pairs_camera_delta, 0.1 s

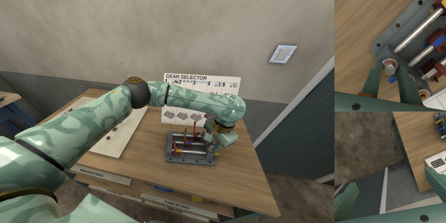R 509 -106 187, 0 75 66, -93 -24 27, 110. L 192 146 476, 0 75 66, -46 -59 67, 27. Base. Camera 525, 0 -75 -66

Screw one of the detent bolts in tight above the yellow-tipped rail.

R: position x=+0 y=+0 z=+0 | L: position x=-1 y=+0 z=-1 rotation rx=+0.0 ry=-20.2 rz=-17.8
